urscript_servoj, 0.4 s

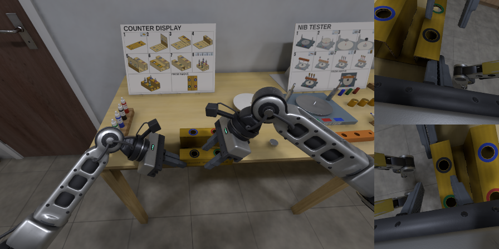R joints 42 37 -47 119 -105 87 -29, 369 -59 835, -1 50 -87, 100 4 1, 50. L joints 13 23 -25 113 -108 77 -49, 368 16 799, 3 -83 -56, -100 -4 0, 2. Torso joints 330. Base. Head 0 45. Camera 121 0 1206, 71 0 -70, 0 -100 0
servoj([0.7348, 0.6431, -0.8196, 2.0693, -1.8382, 1.5220, -0.4987]) # right
rq_move(138) # right
servoj([0.2348, 0.4036, -0.4358, 1.9785, -1.8804, 1.3506, -0.8593]) # left
rq_move(251) # left
set_torso([0.330])
set_base([0.000, 0.000, 0.0000])
set_head([0.0012, 0.7805])

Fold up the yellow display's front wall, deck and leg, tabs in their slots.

servoj([0.7631, 0.6376, -0.8082, 2.0717, -1.8079, 1.5487, -0.4785]) # right
servoj([0.2379, 0.4035, -0.4397, 1.9807, -1.8899, 1.3538, -0.8517]) # left
rq_move(255) # left
set_base([0.000, 0.000, 0.0001])
